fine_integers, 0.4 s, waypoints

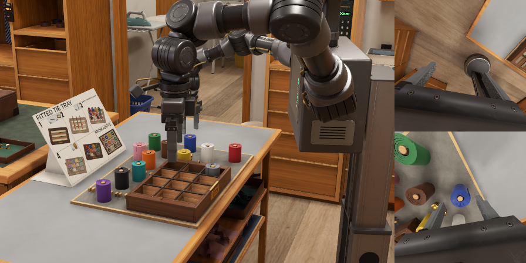R 496 -591 113, 0 0 -100, -58 -81 0, 72. L 449 473 445, 0 0 -100, 0 -100 0, 110. Base. Camera 328 1629 894, 6 -94 -34, -100 -6 0
49608,-59070,11310,29883,-9595,9,7159,44903,47274,44463,31414,5,-6,11000,0,0,0

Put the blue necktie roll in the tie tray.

49576,-59002,7397,29877,-9591,4,7159,44902,47309,44448,31412,4,-3,11000,-3,0,-4
